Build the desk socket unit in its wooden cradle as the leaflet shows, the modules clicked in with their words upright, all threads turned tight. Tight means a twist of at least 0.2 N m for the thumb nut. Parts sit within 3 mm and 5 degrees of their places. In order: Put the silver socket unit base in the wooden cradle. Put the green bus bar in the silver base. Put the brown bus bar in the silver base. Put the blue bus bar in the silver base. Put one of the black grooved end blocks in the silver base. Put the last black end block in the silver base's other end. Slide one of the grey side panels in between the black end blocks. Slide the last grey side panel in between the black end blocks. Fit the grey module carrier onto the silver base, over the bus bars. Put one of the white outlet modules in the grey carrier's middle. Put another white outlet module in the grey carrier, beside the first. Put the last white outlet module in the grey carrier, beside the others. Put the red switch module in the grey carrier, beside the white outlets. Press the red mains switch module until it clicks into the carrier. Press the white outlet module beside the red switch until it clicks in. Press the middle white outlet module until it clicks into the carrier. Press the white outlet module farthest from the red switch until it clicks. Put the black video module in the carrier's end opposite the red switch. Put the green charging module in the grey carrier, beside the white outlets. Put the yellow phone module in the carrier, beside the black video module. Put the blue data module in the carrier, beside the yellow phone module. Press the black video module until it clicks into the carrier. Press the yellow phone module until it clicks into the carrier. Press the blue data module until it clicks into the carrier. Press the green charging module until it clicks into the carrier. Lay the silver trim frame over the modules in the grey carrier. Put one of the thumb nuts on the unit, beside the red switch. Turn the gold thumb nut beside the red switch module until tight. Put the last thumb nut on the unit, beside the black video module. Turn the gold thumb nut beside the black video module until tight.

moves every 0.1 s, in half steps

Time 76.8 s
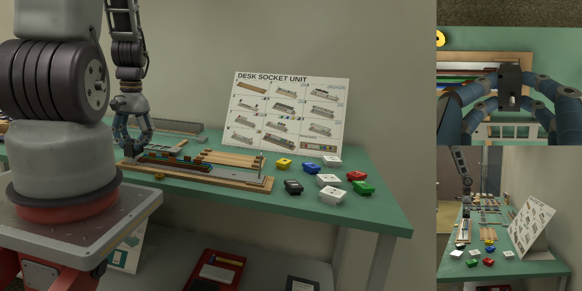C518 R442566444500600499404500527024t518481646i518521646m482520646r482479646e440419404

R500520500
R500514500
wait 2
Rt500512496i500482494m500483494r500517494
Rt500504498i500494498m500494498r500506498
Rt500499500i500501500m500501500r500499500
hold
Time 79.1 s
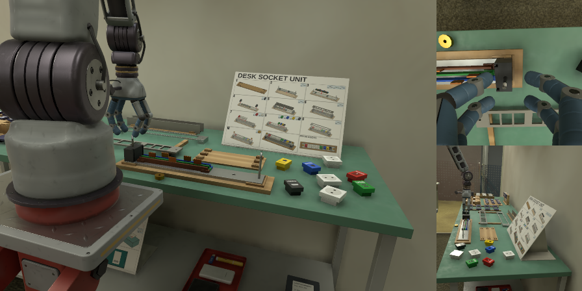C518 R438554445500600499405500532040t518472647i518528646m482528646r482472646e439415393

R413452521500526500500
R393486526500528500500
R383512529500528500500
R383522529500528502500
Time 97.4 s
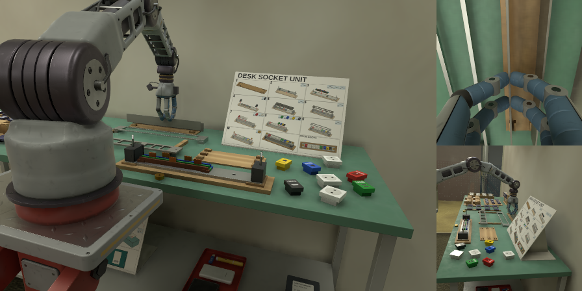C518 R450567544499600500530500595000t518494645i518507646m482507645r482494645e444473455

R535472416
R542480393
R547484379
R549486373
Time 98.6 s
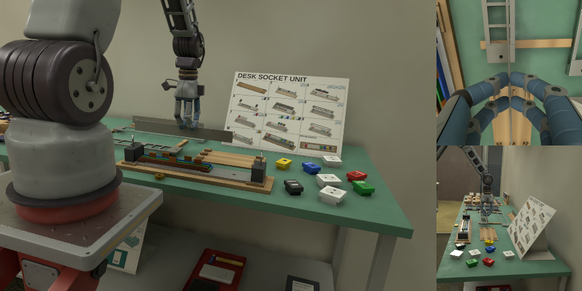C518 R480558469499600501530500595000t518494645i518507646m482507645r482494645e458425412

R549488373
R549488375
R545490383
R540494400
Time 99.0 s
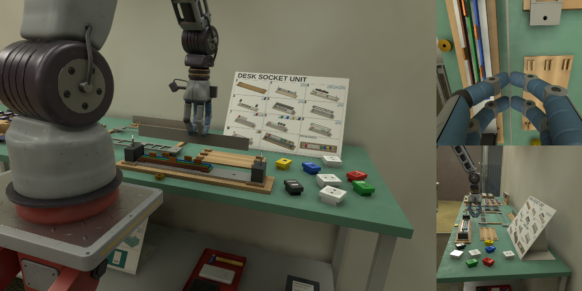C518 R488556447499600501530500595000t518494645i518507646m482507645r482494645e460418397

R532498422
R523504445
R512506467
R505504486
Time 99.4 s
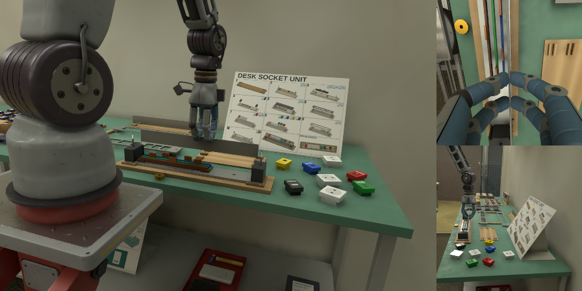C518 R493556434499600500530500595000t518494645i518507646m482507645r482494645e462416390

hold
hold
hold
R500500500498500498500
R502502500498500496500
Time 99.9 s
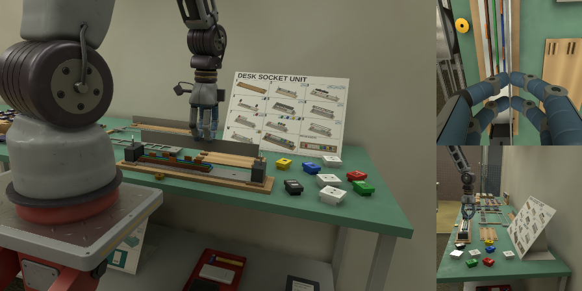C518 R493556434500600500530500595000t518494645i518507646m482507645r482494645e462416390

R500504500498500496500
R500506500500500496500
R498508500
R500510498
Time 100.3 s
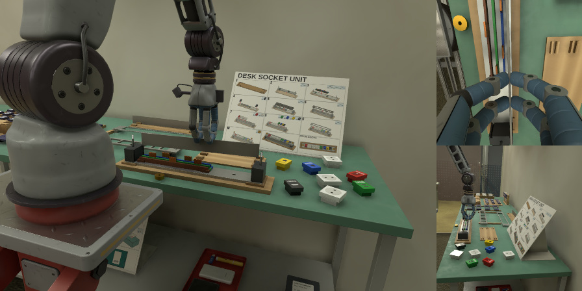C518 R493557434502600499530500595000t518494645i518507646m482507645r482494645e462417391

R496508500
R494506502
hold
R498506500
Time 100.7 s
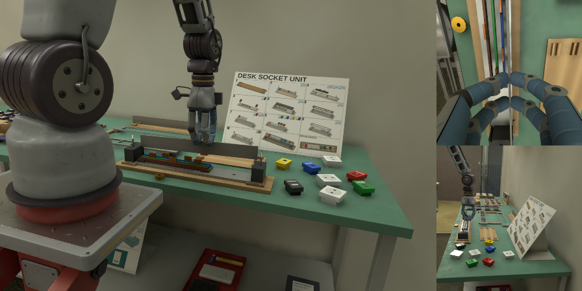C518 R493559434502600499530500595000t518494645i518507646m482507645r482494645e462417392

R500510498500500502500
R502516498
R504522500500500504500
R504526500
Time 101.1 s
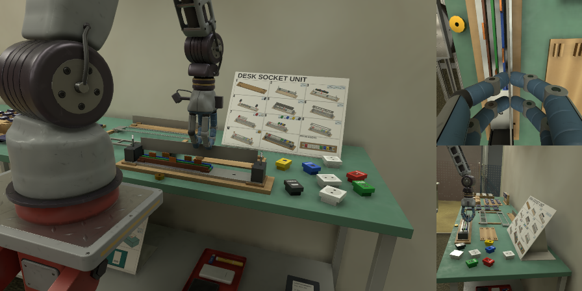C518 R493561434501600499530500595000t518494645i518507646m482507645r482494645e464418395

R502528498502500504500
R502526498
R502522500
R500516500
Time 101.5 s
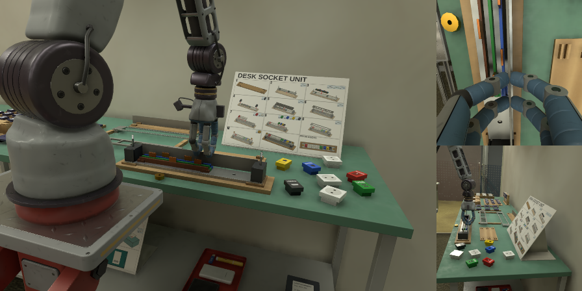C518 R493567434499600500530500595000t518494645i518507646m482507645r482494645e468421398

hold
R500504500
hold
hold
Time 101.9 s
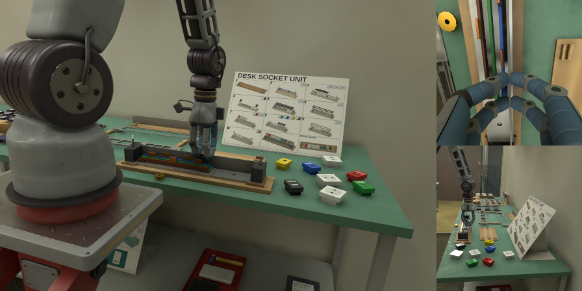C518 R493568434499600500530500595000t518494645i518507646m482507645r482494645e468422399

Rt500508496i500487494m500488494r500512494
Rt500501500i500499500m500499500r500501500
Rt500499500i500501500m500501500r500499500
hold
Rt500499499i500500499m500500499r500500499
Ri500501500m500501500r500499500
Rt500496500i500504500m500504500r500496500
Rt500496500i500504500m500504500r500496500
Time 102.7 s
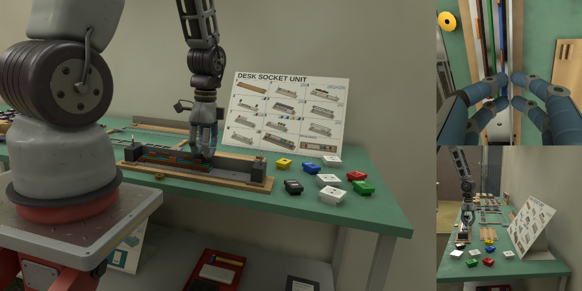C518 R493568434499600500530500595004t518491645i518510646m482510646r482491646e468422399

Ri500503500m500503500r500496500
Rt500498500r500497500
Rt500498501m500501501r500498501
Ri500501501r500498501
R500490502
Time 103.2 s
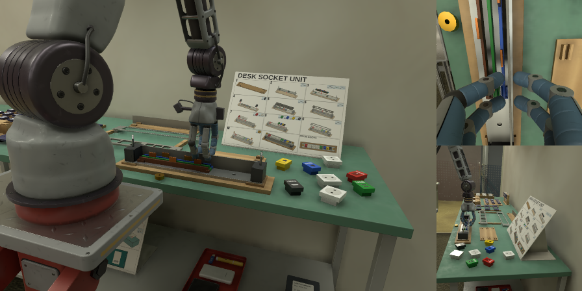C518 R493568434499600500530500595011t518486646i518513646m482514646r482486646e468422399

R498474502
R491466521
R481472551
R471484586
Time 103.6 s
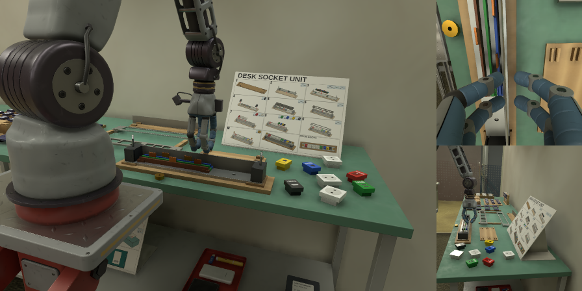C518 R491563439499600500530500595012t518486647i518514647m482514647r482486647e465420398

R460494608
R455500621
R453502627
R453502629
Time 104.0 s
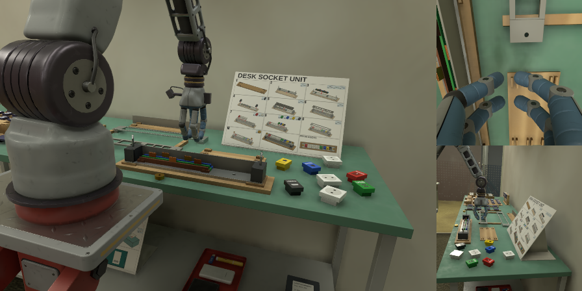C518 R483562462499600499530501595012t518486647i518514647m482514647r482486647e461424409

R453502629
R453502627
R453502627
R453502627
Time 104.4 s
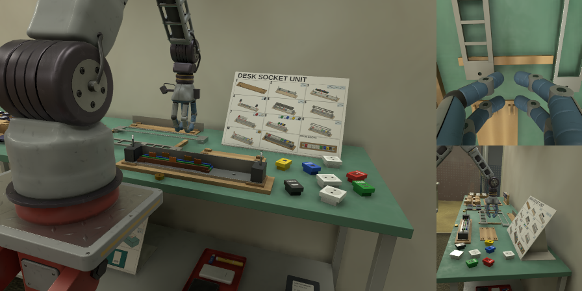C518 R475562484499600499530501595012t518486647i518514647m482514647r482486647e456433424

R453502629
R453502629
R453502627
R453502627
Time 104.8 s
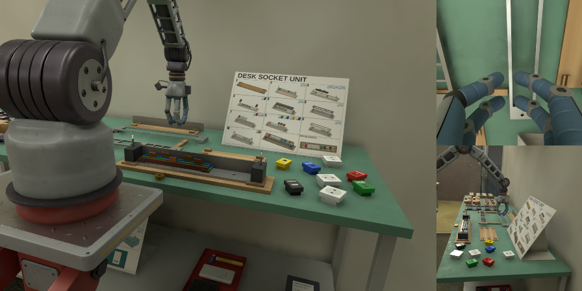C518 R464563514499600499530501595012t518486647i518514647m482514647r482486647e451446438

R453502627
R453502625
R457502621
R460502612
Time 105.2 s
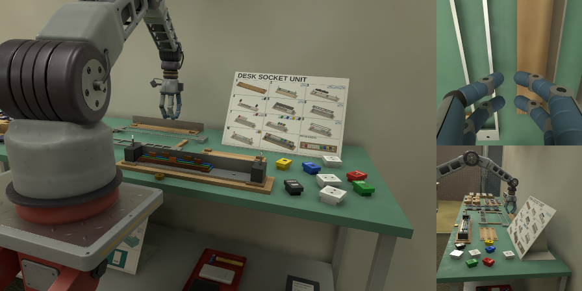C518 R454563539499600499530501595012t518486647i518514647m482514647r482486647e447466452

R467504596
R472504578
R481508557
R486510541
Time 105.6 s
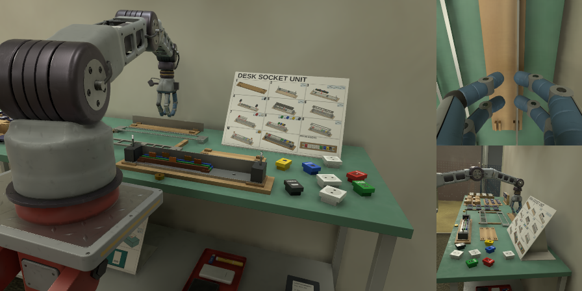C518 R448564555499600499530501595012t518486647i518514647m482514647r482486647e444491462

R493506520
R496504508500500498500
hold
R502504502
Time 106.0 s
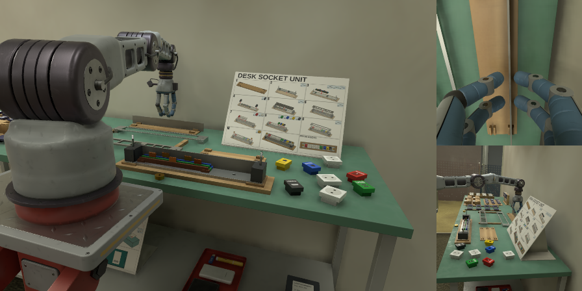C518 R447566558500600499530501595012t518486647i518514647m482514647r482486647e443503464

hold
hold
hold
R500514500
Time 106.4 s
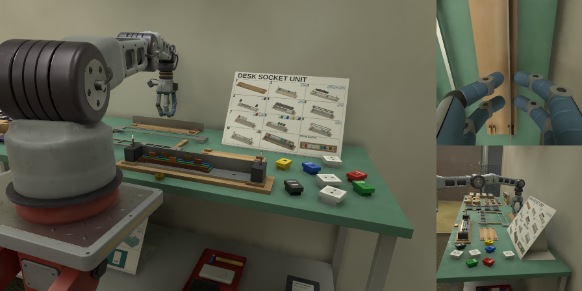C518 R447565557500600499530501595012t518486647i518514647m482514647r482486647e443503464

R500528500500500502500
R498532500
R500526502
R500516500
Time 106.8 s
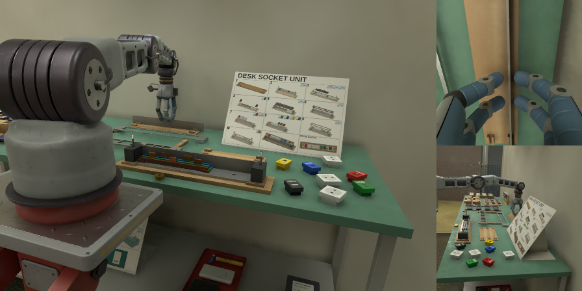C518 R447571558499600499530501595012t518486647i518514647m482514647r482486647e443504464

R500508500
hold
hold
hold
Rt500503500i500496500m500496500r500504500
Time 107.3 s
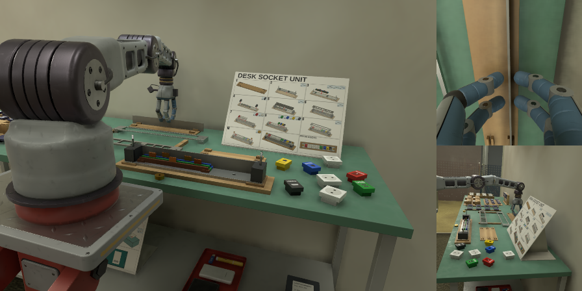C518 R447571558499600499530501595012t518486647i518514647m482514647r482486647e443504464

Rt500505500i500494500m500495500r500505500
Rt500505500m500495500r500505500
Rt500505500i500494500m500494500r500505500
Rt500505500i500494500m500495500r500505500
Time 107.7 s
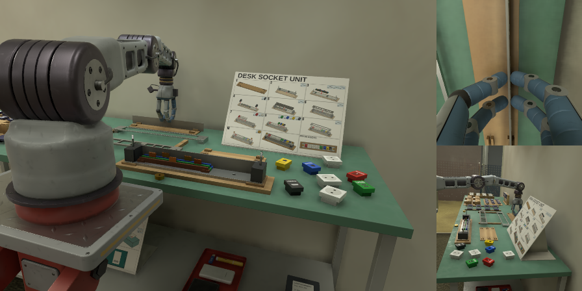C518 R447571558499600499530501595002t518491647i518509647m482509647r482491647e443504464

Rt500501500i500498499m500498499r500501499
Rt500507497i500489494m500490495r500510495
Rt500513493i500479488m500480489r500520489
Rt500518489i500474484m500475485r500525485
Rt500517490i500475485m500476486r500524486
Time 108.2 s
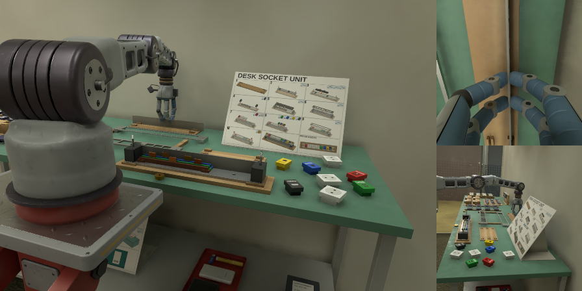C518 R447571558499600499530501595000t518493646i518507646m482506646r482493646e443504464

Rt500516491
Ri500476486r500523487
R500490500
R502474498
R503464490
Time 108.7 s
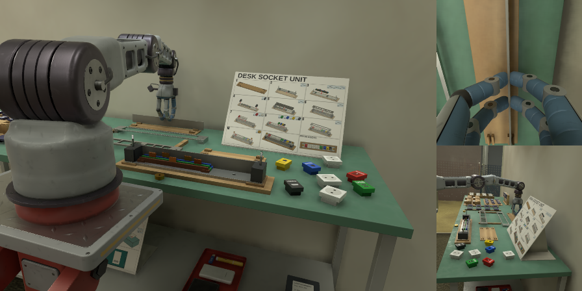C518 R447569557499600499530501595000t518493646i518506646m482506646r482493646e443503464

R508470473
R512476459
R513480455
R515480443
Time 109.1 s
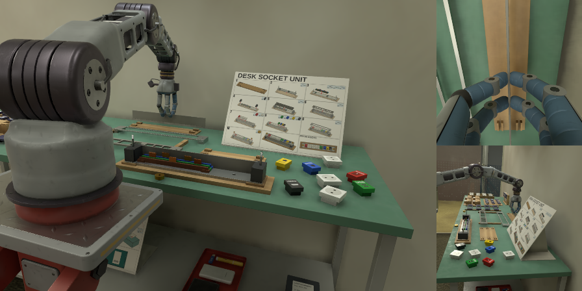C518 R449564551499600499530501595000t518493646i518506646m482506646r482493646e444482459

R521480421
R526476398
R531476384
R535476374
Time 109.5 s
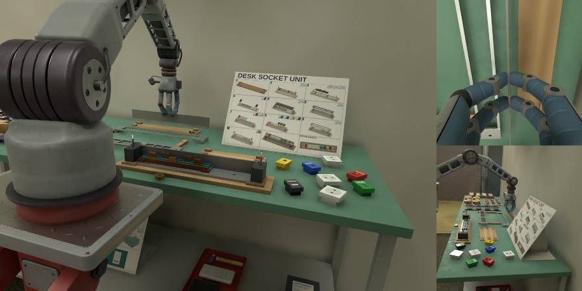C518 R455560532499600500530500595000t518493646i518506646m482506646r482493646e447457447

R536476368
R536476366
R536476366
R536474368
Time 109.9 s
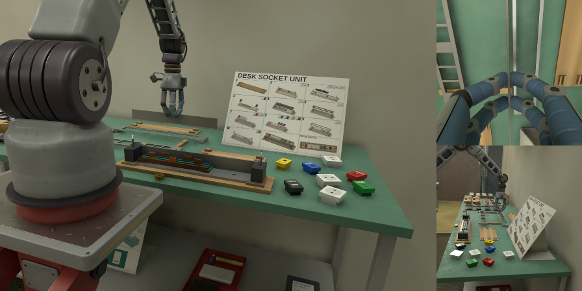C518 R462555505499600500530500595000t518493646i518506646m482506646r482493646e450437430

R534474368
R536474368
R536476368
R536476368
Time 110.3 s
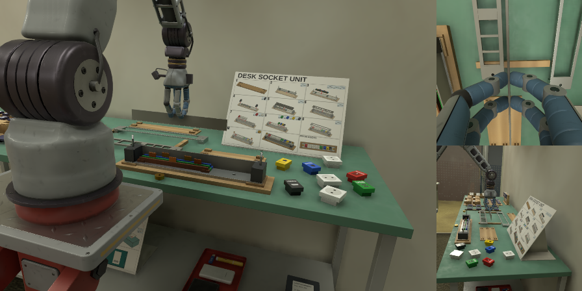C518 R470550479499600500530500595000t518493646i518506646m482506646r482493646e452424411

R537474370
R537474370
R537474370
R536478368
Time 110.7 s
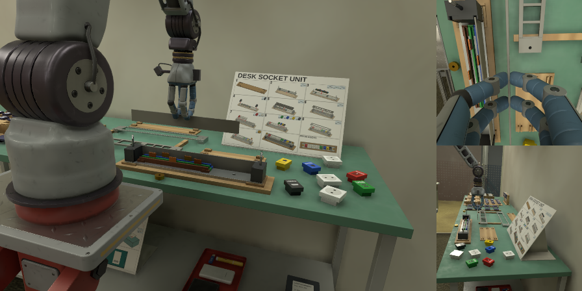C518 R477545452499600500530500595000t518493646i518506646m482506646r482493646e452415391

R537490372
R533510382
R525542412
R515562445
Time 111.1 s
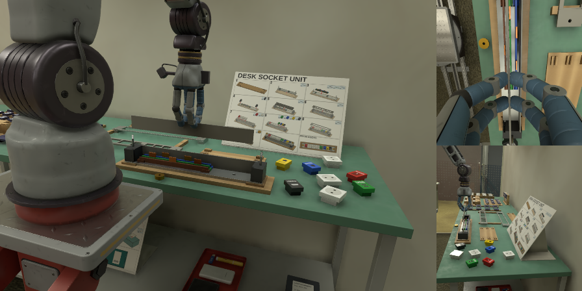C518 R483547429499600500530500595000t518493646i518506646m482506646r482493646e452411378

R506562474
R503546488
R502526498
hold
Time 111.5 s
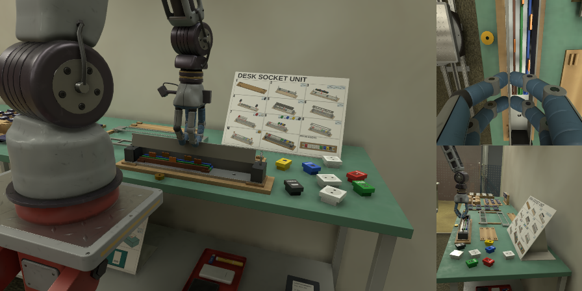C518 R484557425499600499530501595000t518493646i518506646m482506646r482493646e457414385

hold
hold
hold
R500500502500500498500
hold
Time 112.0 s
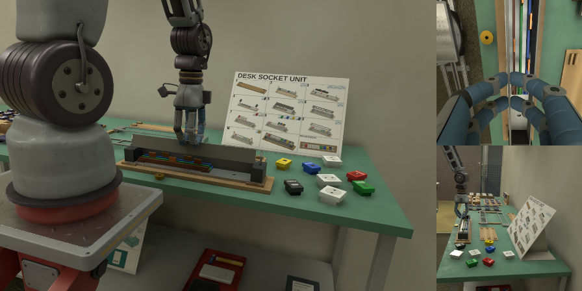C518 R484557425500600499530501595000t518493646i518506646m482506646r482493646e457414385

R500504502500500496500
R500506500
R498510500
R498510500
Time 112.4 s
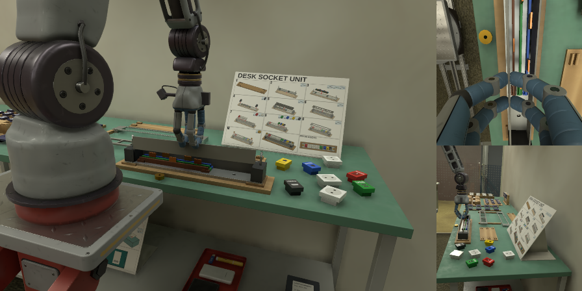C518 R484558425501600499530500595000t518493646i518506646m482506646r482493646e457414386

R496508502
R494504502
R496504500
R498506500
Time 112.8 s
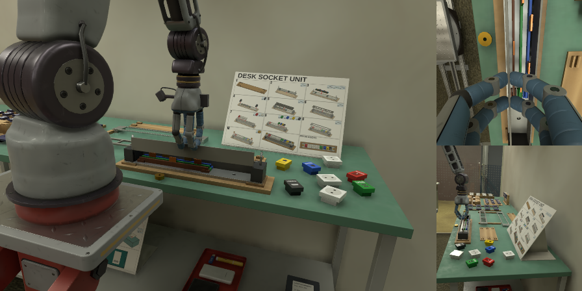C518 R483559426501600499530500595000t518493646i518506646m482506646r482493646e457414387

R500510500
R500514500500500502500
R502522498
R504526498502500504500
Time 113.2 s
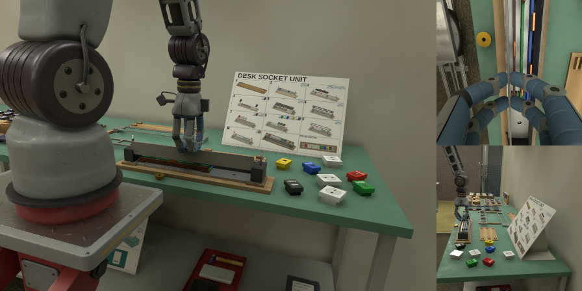C518 R484562426500600499530500595000t518493646i518506646m482506646r482493646e459416390

R504528498
R504526500
R502522500
R500514500500500502500
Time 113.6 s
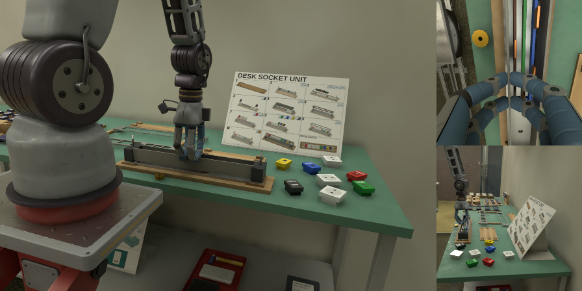C518 R484568425499600500530500595000t518493646i518506646m482506646r482493646e463418394

R500508500
hold
R500502500
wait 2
Rt500513494i500482491m500482491r500517492
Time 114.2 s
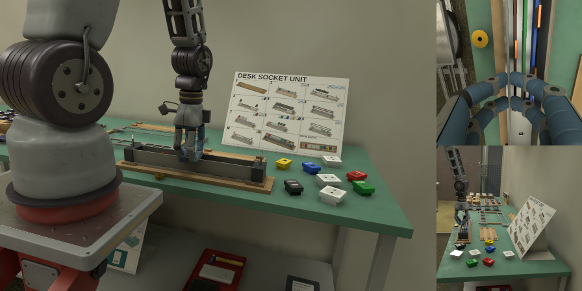C518 R484568425498600500530500595000t518493646i518507646m482506646r482493646e464419395

Rt500504498i500493498m500494498r500506498
Rt500499500i500501500m500501500r500499500
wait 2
Rt500499500i500500499m500501500r500500499
Rt500497500i500503500m500502500r500498500
Rt500495500i500504500m500504500r500496500
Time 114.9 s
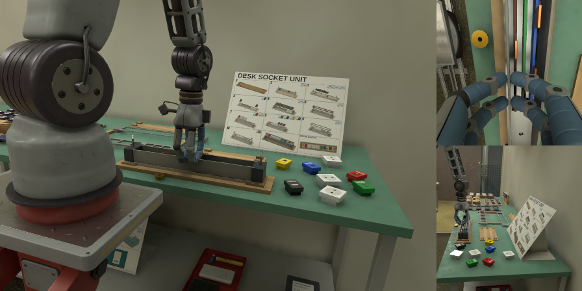C518 R484568425498600500530500595003t518490646i518509646m482509646r482491646e464419395

Rt500497500i500504500r500496500
Rt500498500i500503500m500503500r500497500
Ri500502500m500502500
Rt500499500m500502500r500499501
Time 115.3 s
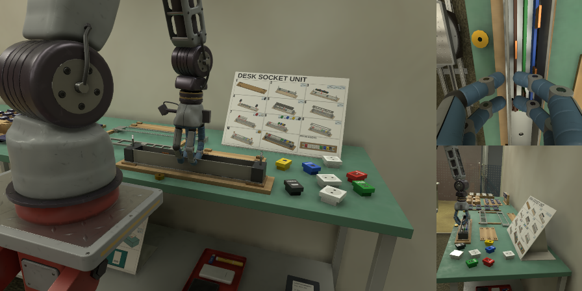C518 R484568425498600500530500595010t518487646i518513646m482513646r482487646e464419395

R500498500i500501500
R500490500
R500484500r500499500
R500480500
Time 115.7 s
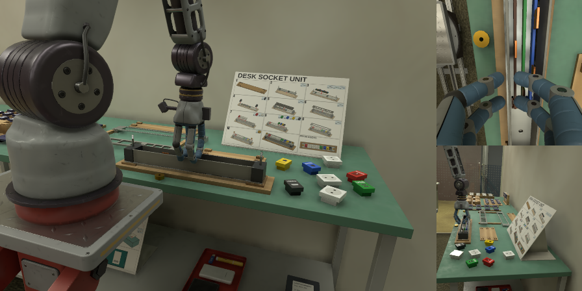C518 R484567425498600500530500595012t518486646i518514646m482514646r482486647e463418394

R500482502
R500486500
hold
hold
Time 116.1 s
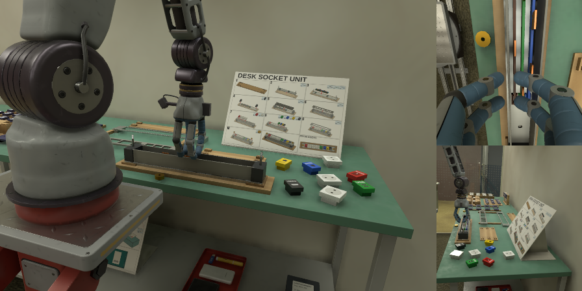C518 R484564425498600500530500595012t518486646i518514646m482514646r482486646e462417391

hold
R494486506t500497500i500503500m500502500r500498500
R485472517t500494500i500506500m500506500r500495500
R464466536t500491500i500509500m500509500r500491500
R445474557t500489500i500511500m500511500r500489500
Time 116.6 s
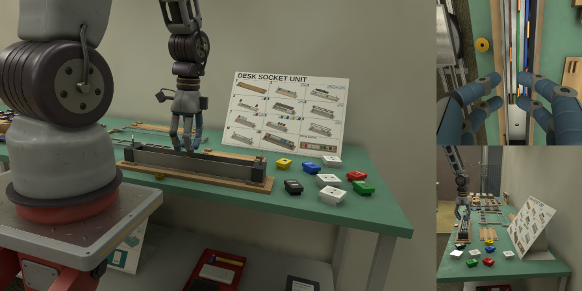C518 R482560428498600500530500595019t518482646i518517646m482517646r482483646e458415389

R424482576t500489500i500512500m500512500r500488500
R411488589500500500500t500489500i500512500m500512500r500488500
R403492598t500489500i500512500m500512500r500488500
R404494600500500500500t500489500i500512500m500512500r500488500
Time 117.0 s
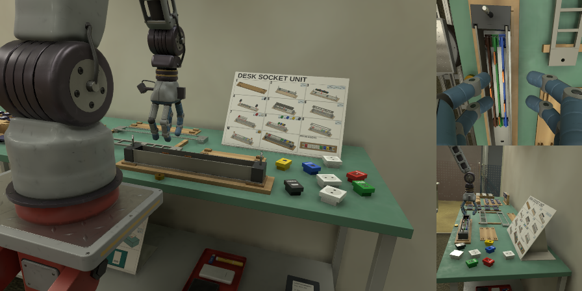C518 R466557443499600500530501595046t518469646i518531646m482530646r482469647e450416395

R404494600
R402494600
R401494598
R401498598502500500500
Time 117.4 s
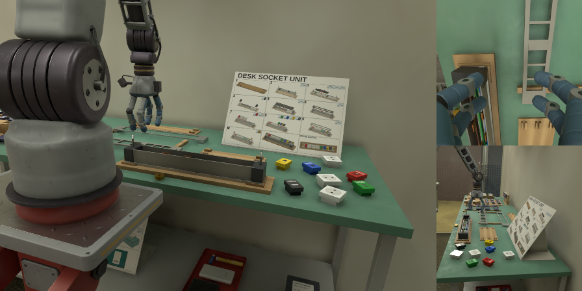C518 R444555465500600499530501595065t518460646i518540646m482540646r482460647e441420406

R405512596
R413530587
R438554566
R460568540
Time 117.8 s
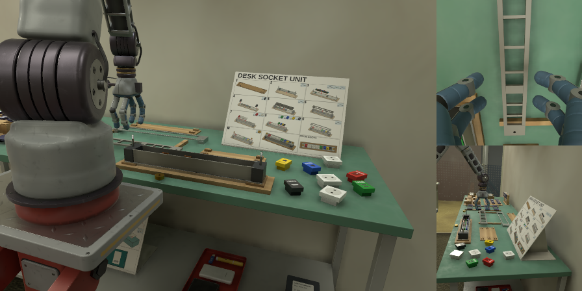C518 R427561483500600500530500595065t518460646i518541646m482540646r482459647e433428420

R483566519
R492550506
R500528502500500500500
hold
